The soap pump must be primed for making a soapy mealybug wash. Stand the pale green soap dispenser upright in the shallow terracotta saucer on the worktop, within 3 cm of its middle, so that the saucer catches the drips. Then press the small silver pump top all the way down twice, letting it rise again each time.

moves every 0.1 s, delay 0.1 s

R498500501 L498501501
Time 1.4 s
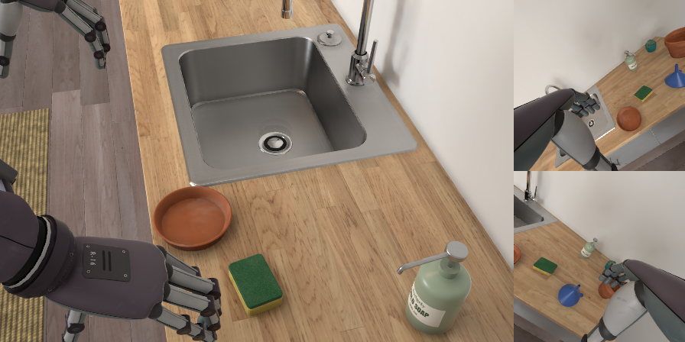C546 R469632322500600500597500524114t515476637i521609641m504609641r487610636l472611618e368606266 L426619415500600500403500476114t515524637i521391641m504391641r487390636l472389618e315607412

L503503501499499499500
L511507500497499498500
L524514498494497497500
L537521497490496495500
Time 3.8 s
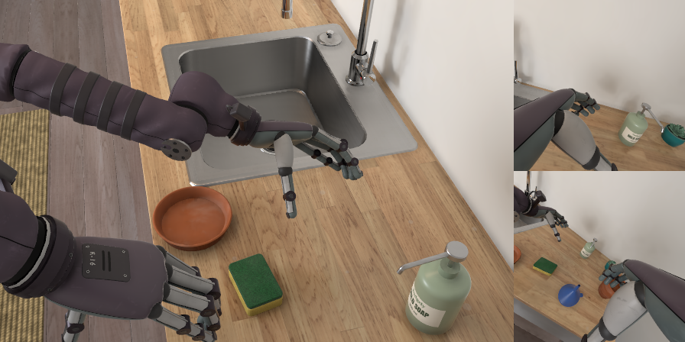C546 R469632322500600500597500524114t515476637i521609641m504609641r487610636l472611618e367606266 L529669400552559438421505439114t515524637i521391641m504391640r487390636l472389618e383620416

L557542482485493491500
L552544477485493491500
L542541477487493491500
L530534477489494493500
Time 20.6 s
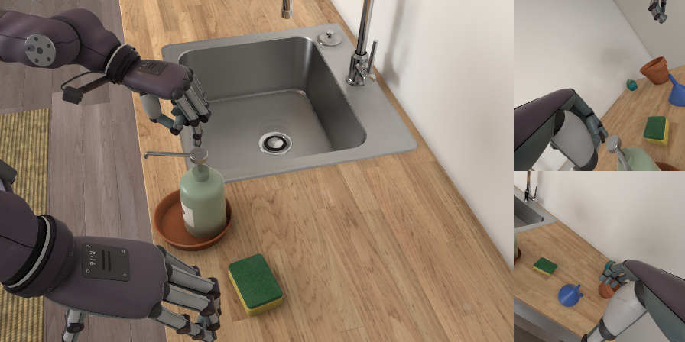C546 R469632322500600500597500524114t515476637i521609641m504609641r487610636l472611618e367606266 L474659419545587483418548532000t522453589i515457641m507465580r491467570l477469562e334619441

L496523500500501500500
L496520501
L496521501
L496519501
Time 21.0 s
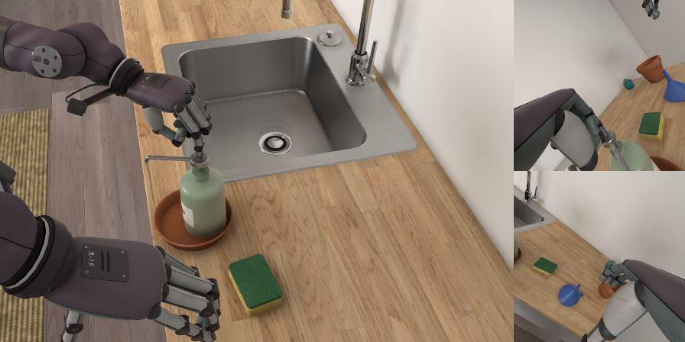C546 R469632322500600500597500524114t515476637i521609641m504609641r487610636l472611618e367606266 L474665419545587482419549533000t522453589i515457641m507465580r491467570l477469562e334622445

L496517501
L496516501i500501500
hold
hold
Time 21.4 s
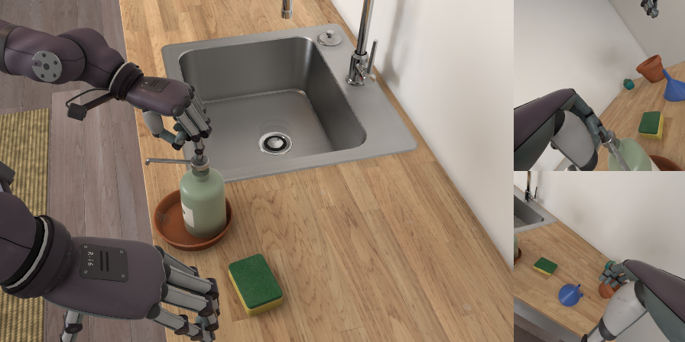C546 R469632322500600500597500524114t515476637i521609641m504609641r487610636l472611618e368606266 L474666419547587482420550533000t522453589i515456641m507465580r491467570l477469562e334623445

hold
Li500502500
Li500503500
hold
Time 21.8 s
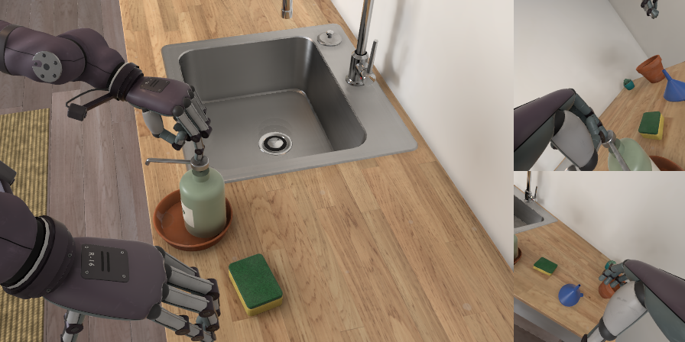C546 R469633322500600500597500524114t515476637i521609641m504609641r487610636l472611618e368606266 L474666419547586481420550533000t522453589i515456641m507465580r491467570l477469562e334623446

hold
hold
L497506501
L497496501
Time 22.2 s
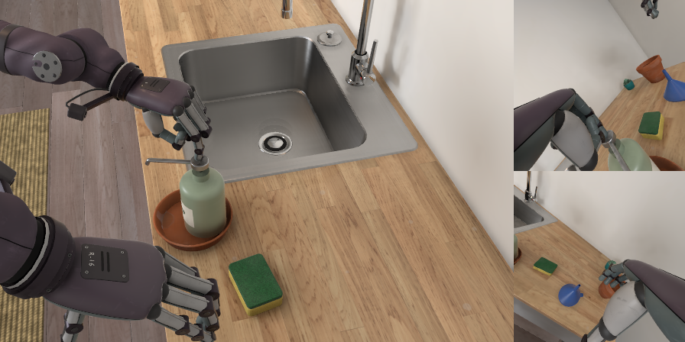C546 R469633322500600500597500524114t515476637i521609641m504609641r487610636l472611618e368606266 L474666419547586481420550533000t522453589i515457641m507465580r491467570l477469562e335623446

L497484501i501503499
L497474500
L496477501
Li500502499
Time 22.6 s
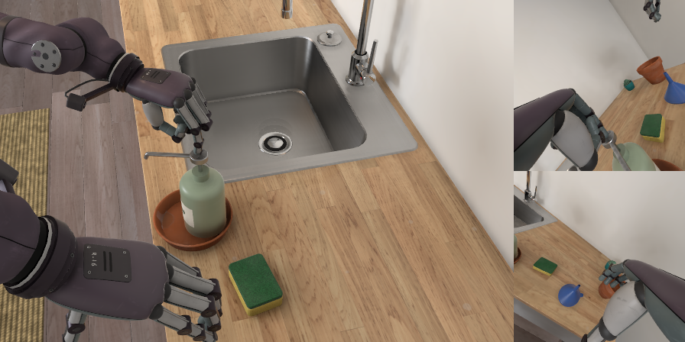C546 R469633322500600500597500524114t515476637i521609641m504609641r487610636l472611618e368606266 L474661419545587482419549533000t522453589i516459640m507465580r491467570l477469562e335622444

L496500501i499499500
L496513501
L496522501
L496524501
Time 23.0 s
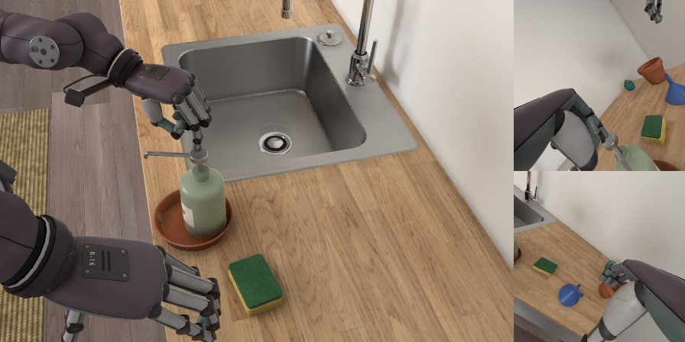C546 R469632322500600500597500524114t515476637i521609641m504609641r487610636l472611618e367606266 L474661419545588482419548533000t522453589i516458640m507465580r491467570l477469562e334621443

L496523501
L496522501i500499501
L496520501
L496517501
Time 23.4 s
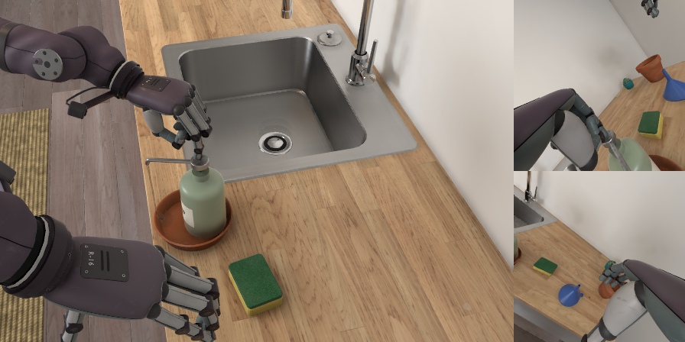C546 R469632322500600500597500524114t515476637i521609641m504609641r487610636l472611618e367606266 L474666419546587482419549533000t522453589i516458640m507465580r491467570l477469562e334622445

hold
L497516501
hold
hold
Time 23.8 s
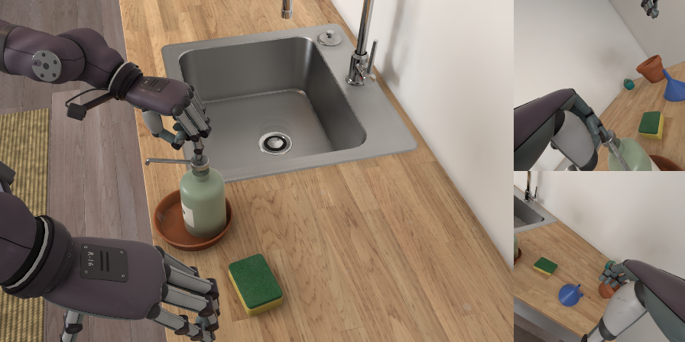C546 R469632322500600500597500524114t515476637i521609641m504609641r487610636l472611618e368605266 L474666419547586481420550533000t522453589i516457641m507465580r491467570l477469562e334623445

hold
hold
hold
L497503501
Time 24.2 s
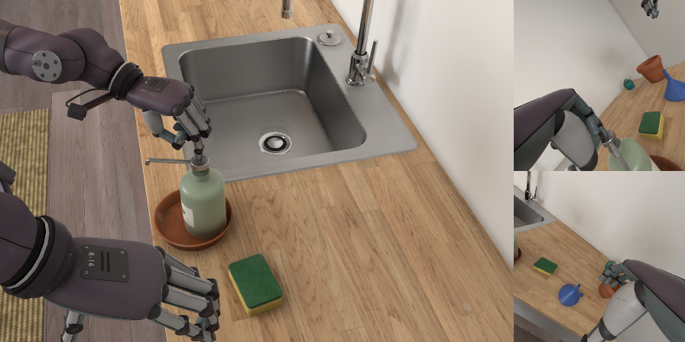C546 R469633322500600500597500524114t515476637i521609641m504609641r487610636l472611618e368606266 L474666419547586481420550533000t522453589i516457640m507465580r491467570l477469562e334623446

L497489501
L495468502
L489450503i499501501
L474446509i499500501e487495494
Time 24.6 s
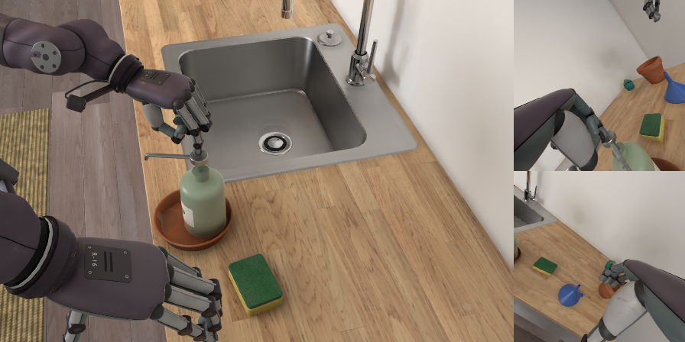C546 R469633322500600500597500524114t515476637i521609641m504609641r487610636l472611618e368606266 L474661419545587481419549533000t522453589i516457641m507465580r491467570l477469562e334622444

L459450516e474504503
L448460522i500498500e466512510
L445468524
L451476520
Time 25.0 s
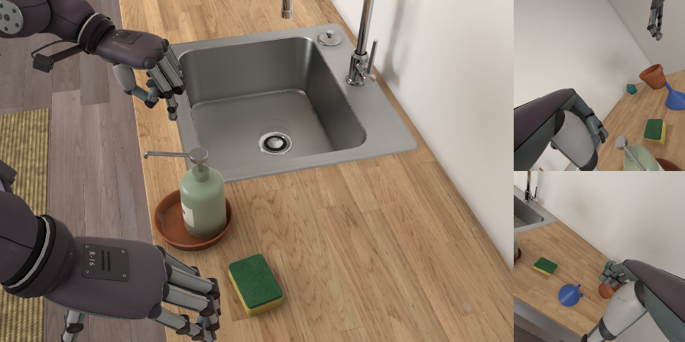C546 R469632322500600500597500524114t515476637i521609641m504609641r487610636l472611618e367606266 L462645424545587482419549533000t522453589i515457642m507465580r491467570l477469562e325623445

L461483514i500501499
L475490509
hold
hold
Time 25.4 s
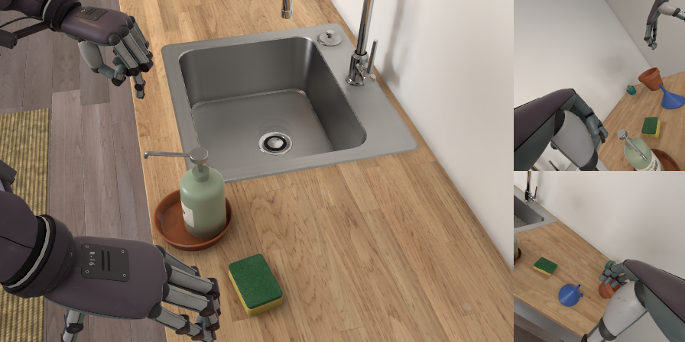C546 R469632322500600500597500524114t515476637i521609641m504609641r487610636l472611618e368606266 L451640428545587482419549533000t522453589i516457641m507465580r491467570l477469562e315628448

hold
hold
hold
hold
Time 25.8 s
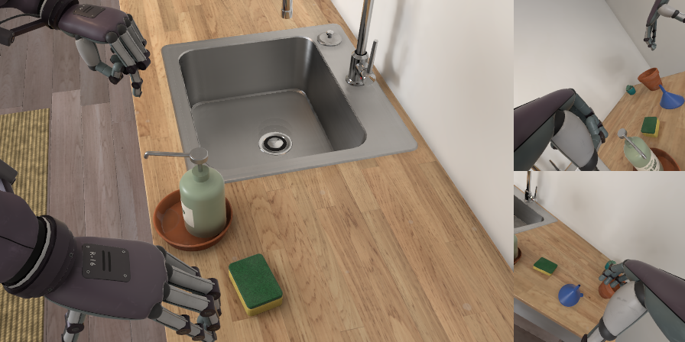C546 R469632322500600500597500524114t515476637i521609641m504609641r487610636l472611618e368606266 L451639428545587482419548533000t522453589i516457641m507465580r491467570l477469562e314629448

hold
hold
hold
hold
